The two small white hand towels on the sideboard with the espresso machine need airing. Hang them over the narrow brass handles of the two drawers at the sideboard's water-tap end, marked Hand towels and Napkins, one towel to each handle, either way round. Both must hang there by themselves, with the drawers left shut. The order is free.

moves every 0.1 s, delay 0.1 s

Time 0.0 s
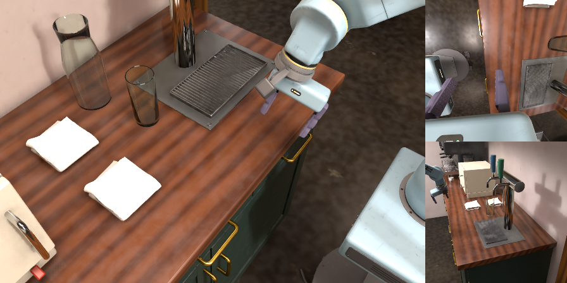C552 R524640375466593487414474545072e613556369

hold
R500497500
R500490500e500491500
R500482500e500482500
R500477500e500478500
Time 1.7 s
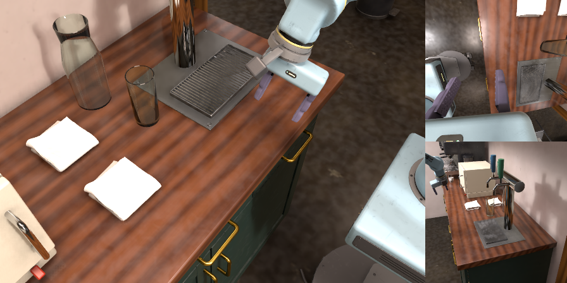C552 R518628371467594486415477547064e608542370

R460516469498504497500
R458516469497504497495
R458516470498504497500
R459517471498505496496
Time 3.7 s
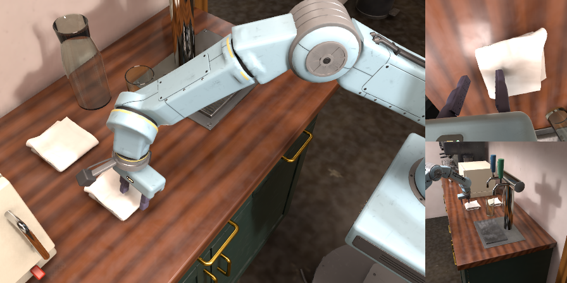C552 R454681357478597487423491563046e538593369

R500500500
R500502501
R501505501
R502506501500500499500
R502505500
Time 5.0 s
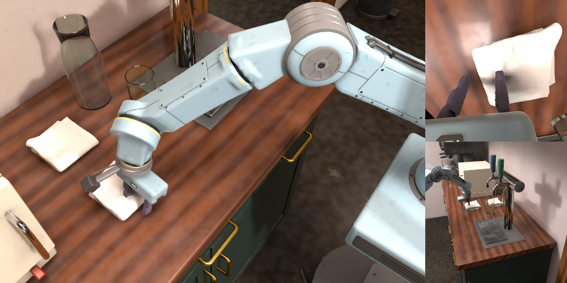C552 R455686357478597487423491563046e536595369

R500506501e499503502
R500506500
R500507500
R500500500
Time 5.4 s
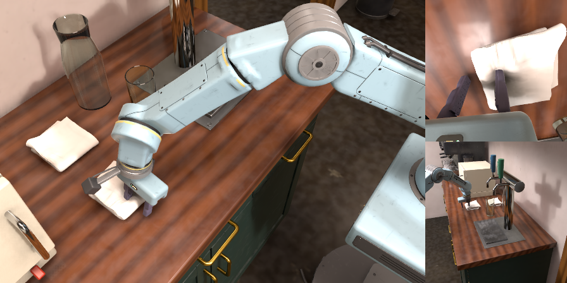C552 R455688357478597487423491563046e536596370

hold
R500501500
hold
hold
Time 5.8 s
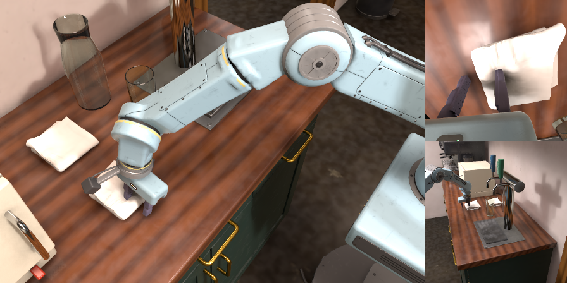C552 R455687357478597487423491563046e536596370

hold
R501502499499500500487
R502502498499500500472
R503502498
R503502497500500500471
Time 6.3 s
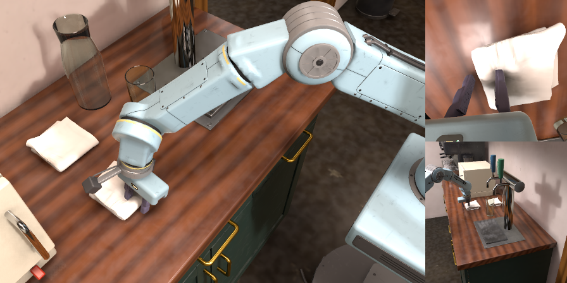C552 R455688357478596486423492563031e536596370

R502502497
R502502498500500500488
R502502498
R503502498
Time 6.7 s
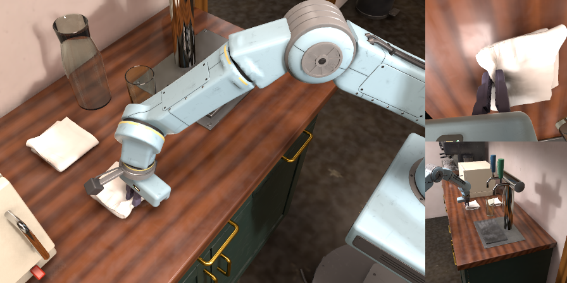C552 R456687356477596486423491563007e537595370

hold
hold
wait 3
R501492498
R502480498
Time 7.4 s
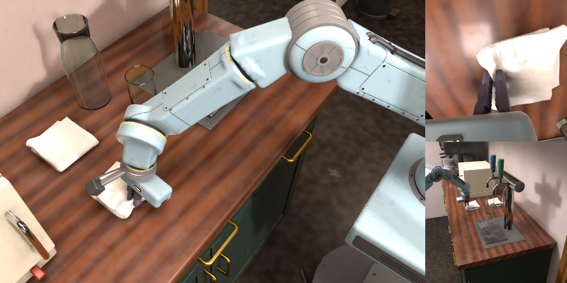C552 R457687356477596486423491563006e537594370

R503469497502499500500
R504463496504498502500
R508462493507496505500
R512464492510494507500
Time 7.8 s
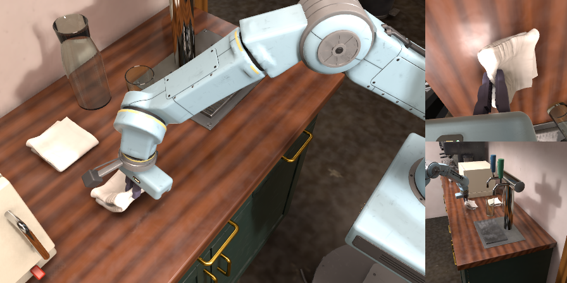C552 R458675354476596488422488562006e541586367

R512467490511494508500
R511470490511494507500
R509479493509495505500
R506486496506497504500
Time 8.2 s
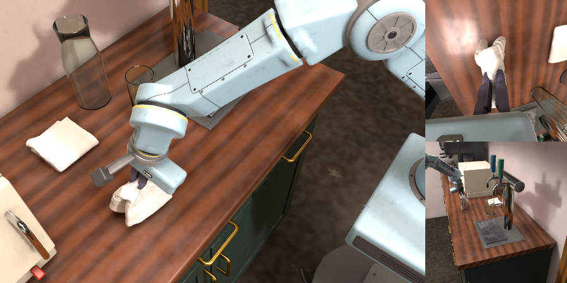C552 R463661350467594500420471552006e551574359

R503493498
hold
hold
hold
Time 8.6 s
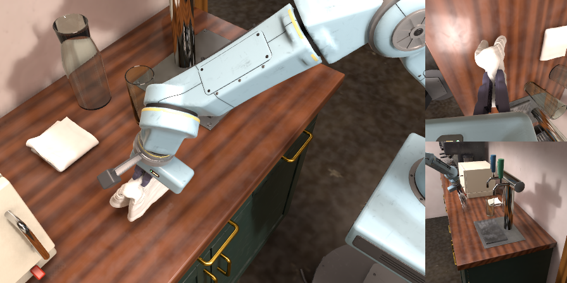C552 R465657349463593504419466548006e555570356

B496500500
B486500500
B473500500
B460500500
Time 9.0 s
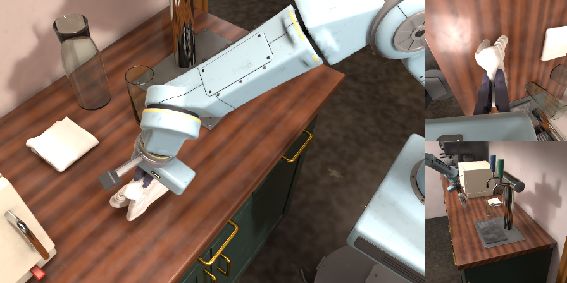C552 R467658348464593504419467549006e557570354

B450499501
B443499501
B442500500
B442500500
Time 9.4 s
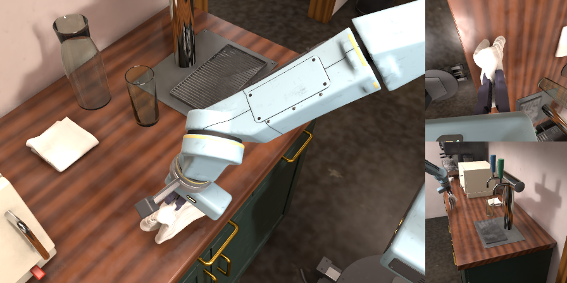C552 R484657335463593504419466548006e573570342

B446499500
B454499501
B464500501
B477500500
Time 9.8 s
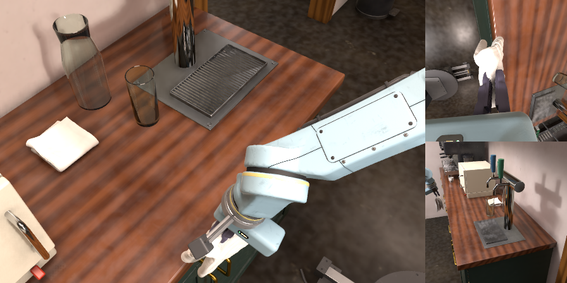C552 R502657321463593504419466548006e592570327

B490500500
hold
hold
hold
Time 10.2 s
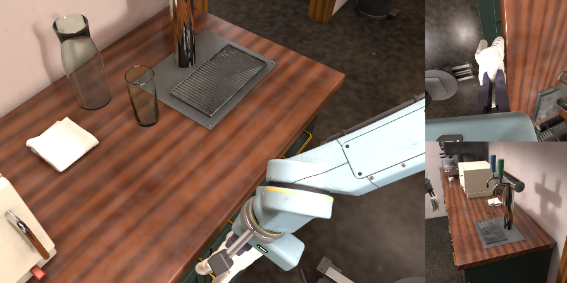C552 R507657317463593504419466548006e597570323

hold
hold
R504510504503498500500
R509521509507497501500
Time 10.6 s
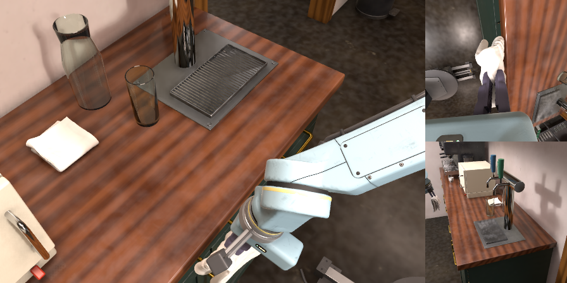C552 R507657317463593504419466548006e597570324

R514532513511495501500
R517538515514493501500
R517542517514493501500
R516542517513494501500
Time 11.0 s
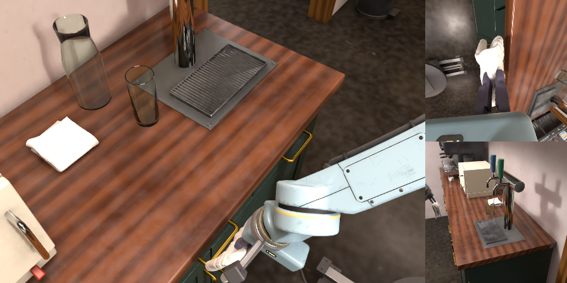C552 R512670322462591514417459537006e596573318

R514541515511495500500
R511537512509497499500
R508531509507498499500
R505521506504498499500
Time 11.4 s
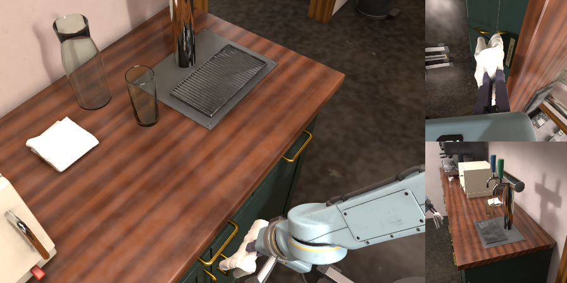C552 R518688329460588526414454524006e591581306

R503511503
hold
hold
hold
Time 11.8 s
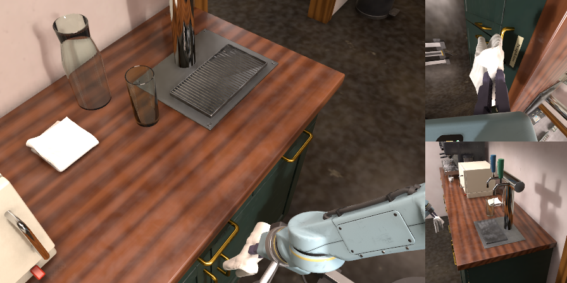C552 R520694331460587529414454521006e589586302

hold
hold
hold
hold
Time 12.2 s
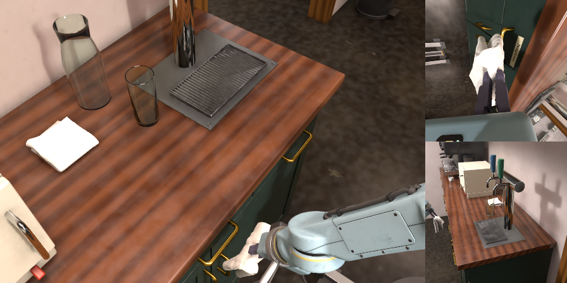C552 R520694331460587529414454521006e589586303

hold
hold
hold
hold
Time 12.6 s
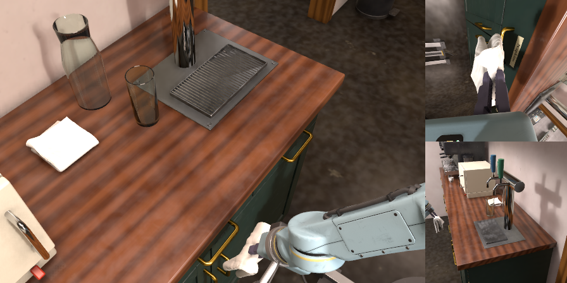C552 R520694331460587529414454521006e589586303

hold
hold
hold
hold
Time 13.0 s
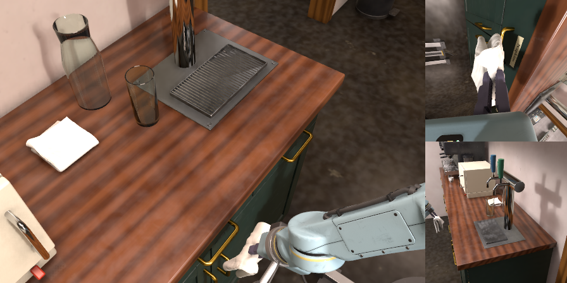C552 R520694331460587529414454521006e589586303

hold
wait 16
R493501508501496501500
R486503517501493501500
R481505522500491500500
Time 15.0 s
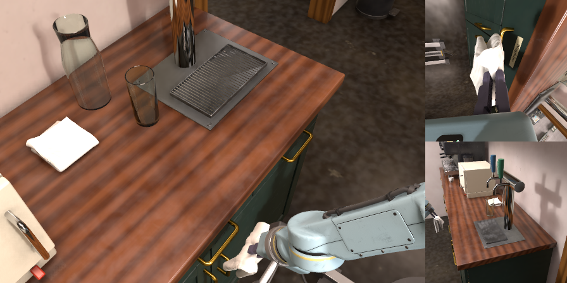C552 R519694332459587528414453519006e589586304

R480505521500490500500
R484508518501492500500
R489512512501495500500
R493515506500497500500
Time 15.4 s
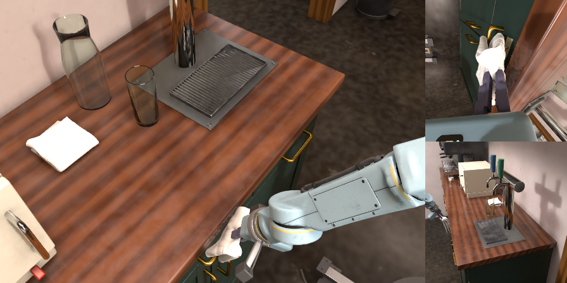C552 R511697341456587523412453508006e583589316

R496515504
R498517503500500500500
R497517502499502500500
R497517502499503500500
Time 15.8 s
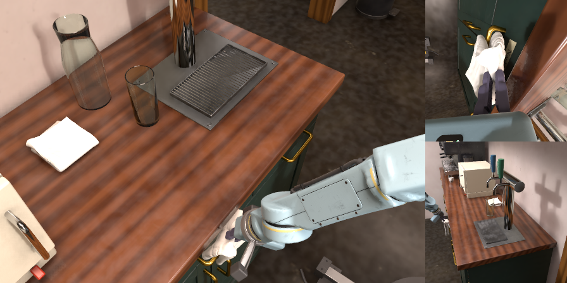C552 R508704343456587522412454506006e579595318

R497515501498503501500
R498513499497504503500
R498510499497504504500
R498508498498504506500
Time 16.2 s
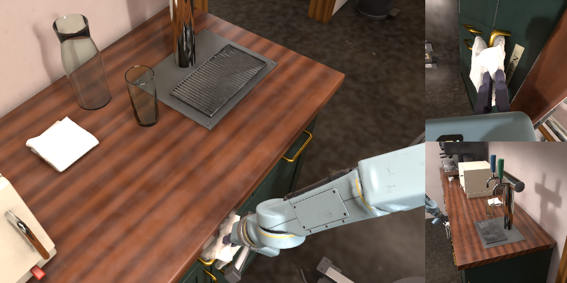C552 R507710343456587522413452513006e577601318

R497506499499505508500
R496505499500505508500
R496504500500505509500
R497504500500505510500e502518469
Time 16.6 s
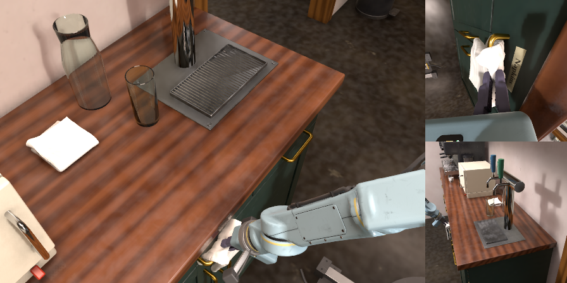C552 R506713343449583523419445520006e576605311

R497503499501504510500
R496503499502504511500
R496502500502504512500
R497502501502504512500e503522476
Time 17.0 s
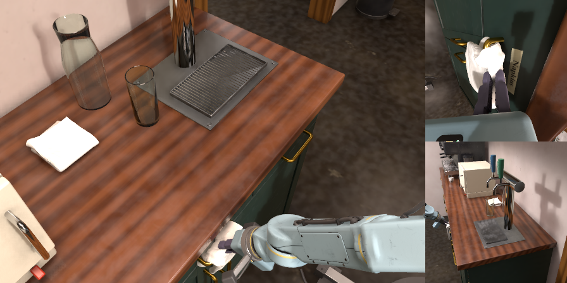C552 R504715342439574527430433524006e577614298

R497502501502504513500
R498503501503504513500
R498503500504504513500e506532475
R497502501505504513500
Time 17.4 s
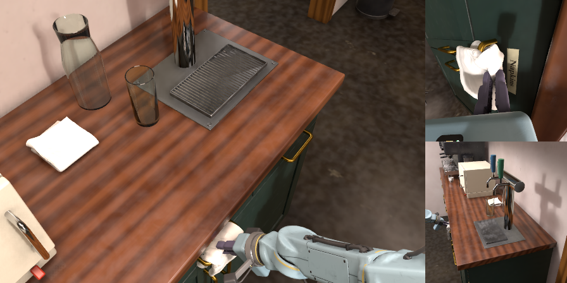C552 R503716343428561533445421526006e579624288

R498502502505503513500e507533480
R498502500504503510500
R499501501503502508500
hold
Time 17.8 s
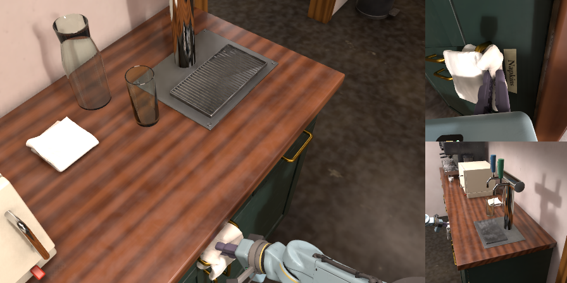C552 R502717343421546540460411523006e582637279

hold
hold
hold
hold
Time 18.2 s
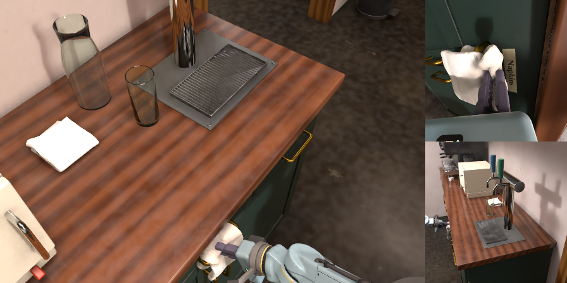C552 R502717343419543541463410522006e583639278

R498497501
R496494502500501501510
R496492503500501501509
R496492503500500500514
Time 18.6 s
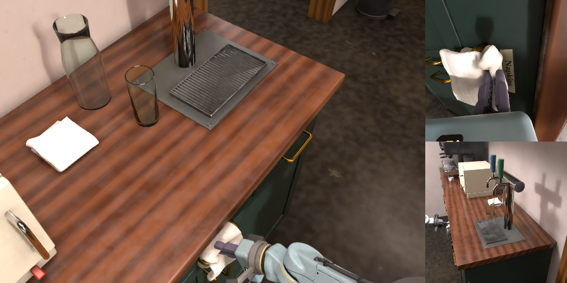C552 R501716344420543542464410522009e583638278

R497491503
R496491502500500500517
R496491501
R497492502500500500512
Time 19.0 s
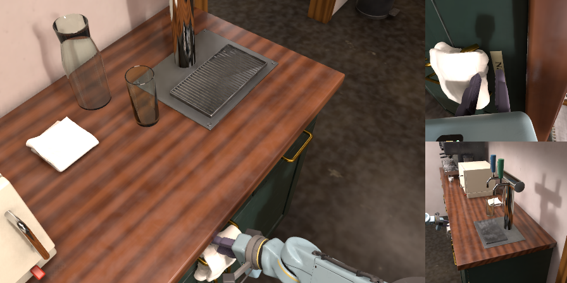C552 R500712345420542542464410522030e582635280

R499495501
hold
R502502497
R504502496
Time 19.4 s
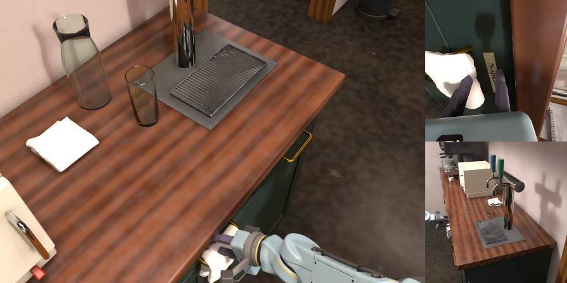C552 R499709345420542542464409522041e582632280

R506502496e505504491
R506502495e505504491
R508501493
R511499491
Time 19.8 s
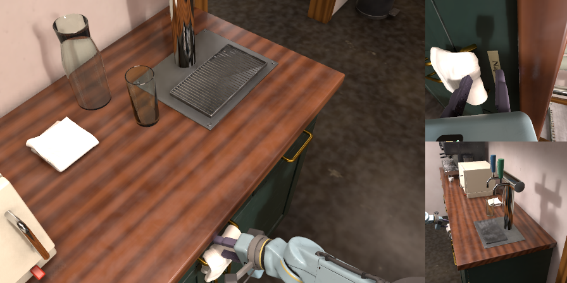C552 R501710343420542542464410522042e583634278

R516494487
R518488484
R516476482496499497500
R513464482492499495500
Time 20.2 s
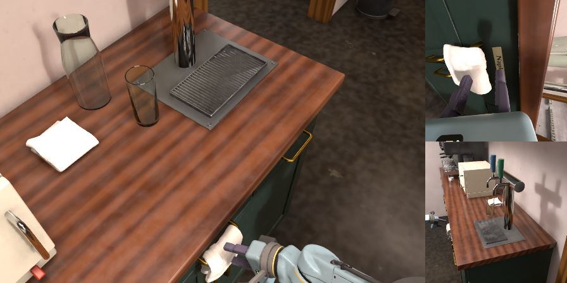C552 R508707338420542542464410522042e588630272

R508456484490499493500e512429518
R503455486489499491496e513428528
R493454492487499491500e510431542
R484455499487500491489
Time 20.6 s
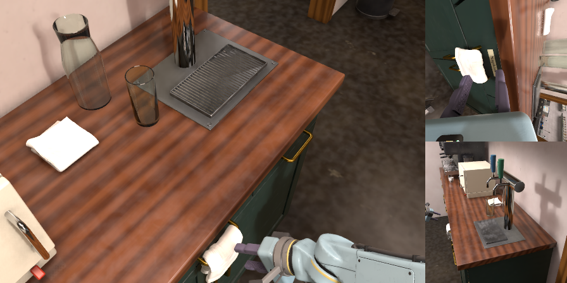C552 R512690330424556533454418534042e593601279

R472462507489501492500
R462471514491502493482
R456480521492502495500
R456485523493503496492
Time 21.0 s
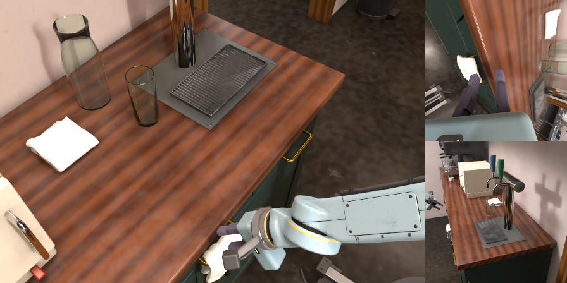C552 R501674332432569524446430547024e592583301

R456487523494503496500
R455488523494503496492
R459489523494503497500
R464490520495502497500
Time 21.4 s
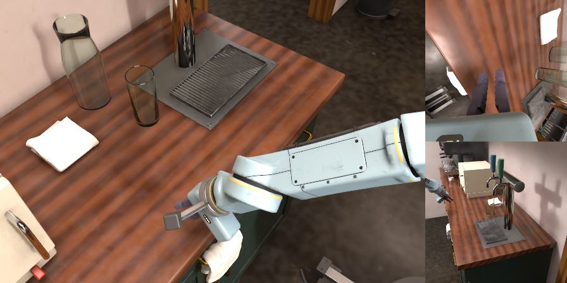C552 R481668342438576520444439556009e583589321

R469491515496502497500
R476494512497501498500
R485496507
R494498503499500500503
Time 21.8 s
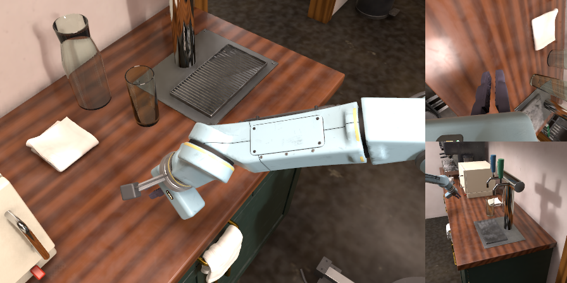C552 R467664349442580517443445561009e575601331

R499499500500501500503
R500500500500500500503
R500500499500500500496
hold
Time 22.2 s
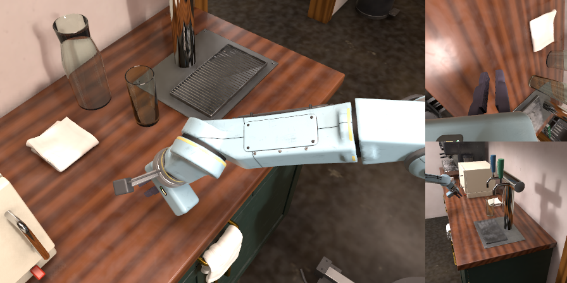C552 R466664350442580517443446562012e574603332

hold
hold
hold
B504500500
B513500500
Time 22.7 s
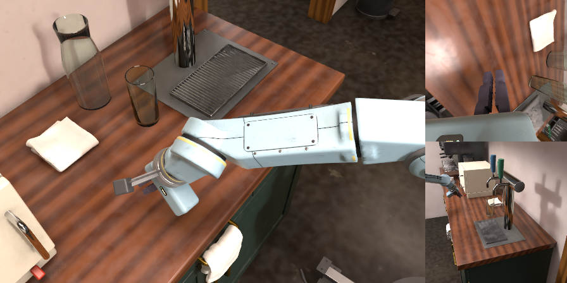C552 R466664350442580517443446562006e574603332

R499501501 B525500500
B538500500
B548501500
B556501500
